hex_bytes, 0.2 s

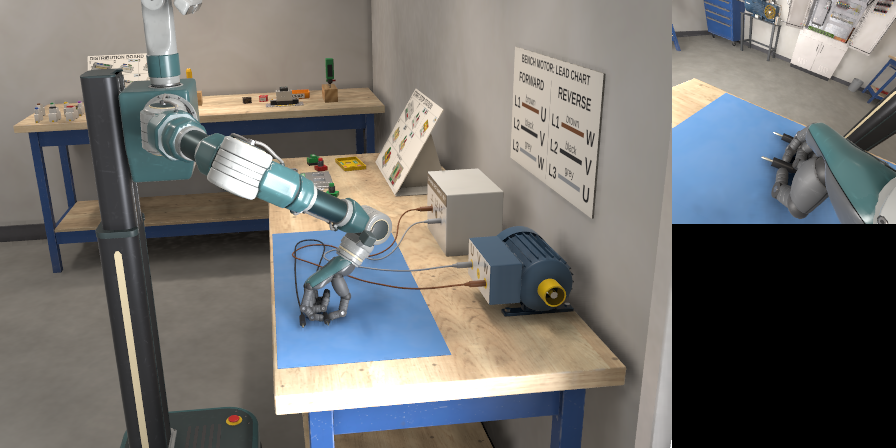R -47 685 1353, 2 94 -34, -100 -1 -9, 1, tips 18 34 106, 19 57 107, 6 43 73, -10 40 65, -21 39 59. Base. Camera 1502, -1 33 94, 100 4 0

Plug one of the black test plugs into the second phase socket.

800800800800800800FE680C8437D68117D57E28017FF7F18008007F4800800800800800800
